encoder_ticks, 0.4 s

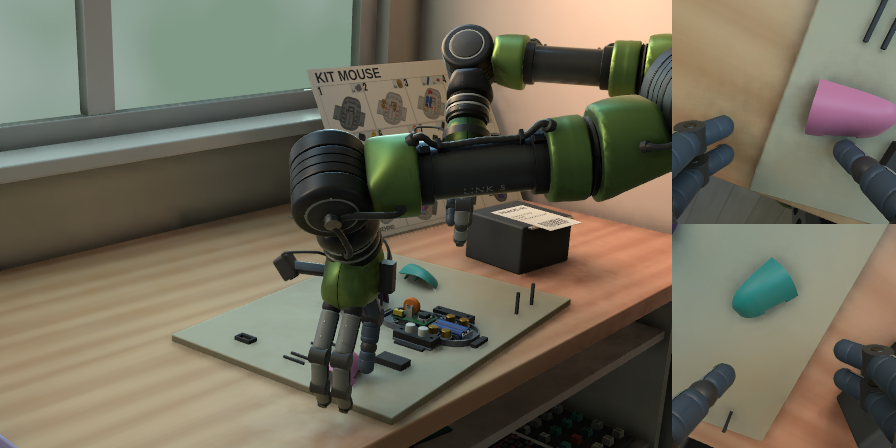R joints -17 10 80 39 -99 79, 471 -29 91, 0 0 -100, 52 -86 0, 71, tips 0 -44 146, 12 43 146, -12 43 147. L joints 37 -5 87 37 -98 68, 373 357 31, 0 0 -100, 25 -97 0, 71, tips 0 45 146, 12 -44 146, -12 -44 147. Torso joints 734. Base. Camera -137 1069 457, 58 -77 -29, -79 -61 3
1853,2162,2959,2491,925,2946,71,0,-44,146,12,43,146,-12,43,147,2466,1995,3035,2468,937,2819,71,0,45,146,12,-44,146,-12,-44,147,734,0,0,2048

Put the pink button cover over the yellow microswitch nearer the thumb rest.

1854,2162,2958,2491,925,2946,71,0,-44,145,12,44,146,-12,44,147,2415,1953,3128,2491,980,2850,71,0,45,146,12,-43,147,-12,-44,147,734,0,0,2048
